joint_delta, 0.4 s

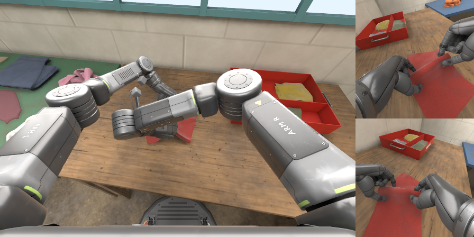R joints 84 -11 -108 86 -115 116 17, 416 41 861, 47 0 -88, 1 -100 1, 0, tips 16 41 122, 16 56 124, 7 45 62, -10 43 56, -22 42 51. L joints 76 11 -88 39 125 -81 -63, 507 42 832, -42 0 -91, 1 100 0, 26, tips 15 -18 124, 16 -75 125, 6 -44 73, -10 -40 65, -21 -39 59. Torso joints 289. Base. Head 0 52. Camera 89 1 1370, 58 0 -82, 0 -100 0

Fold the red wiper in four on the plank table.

R500500500500500500500501t501515494i503484493m500500500r500500500l500500500 L500500500500500500500498t500497500i500503500m500500500r500500500l500500500
